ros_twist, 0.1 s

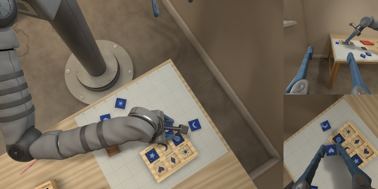R 561 -371 57, 39 13 -91, 31 -95 0, 38. L 462 53 165, 63 -75 -20, -77 -63 -3, 124. Camera 486 -453 868, -7 22 -97, 97 26 -1

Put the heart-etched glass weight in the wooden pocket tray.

right_twist: {linear: {x: 0.017, y: -0.229, z: 0.003}, angular: {x: 0.03, y: 0.01, z: -1.54}}
right_gripper: {position: 0.034}
left_twist: {linear: {x: 0.000, y: 0.000, z: 0.000}, angular: {x: 0.00, y: 0.00, z: 0.00}}
left_gripper: {position: 0.124}
